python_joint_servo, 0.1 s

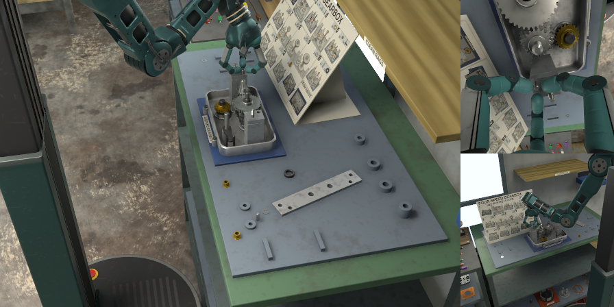R joints -39 18 95 -39 -101 -112, 442 204 991, 0 2 -100, -75 66 1, 15, tips 0 -16 136, 14 8 137, -14 8 136. Torso joints 829. Base. Camera 151 -1169 1941, 14 73 -66, 98 -19 -1
arm.servo_j([-0.675, 0.321, 1.657, -0.688, -1.769, -1.956])
arm.gripper.move(0.015)
arm.move_thumb(0.000, -0.016, 0.136)
arm.move_index(0.014, 0.008, 0.137)
arm.move_middle(-0.014, 0.008, 0.136)
torso.move(0.829)
base.move(0.000, 0.000, 0.000)

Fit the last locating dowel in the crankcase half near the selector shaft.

arm.servo_j([-0.654, 0.300, 1.747, -0.693, -1.812, -2.012])
arm.gripper.move(0.027)
arm.move_thumb(0.000, -0.022, 0.136)
arm.move_index(0.019, 0.011, 0.136)
arm.move_middle(-0.019, 0.011, 0.136)
base.move(0.000, 0.000, -0.001)
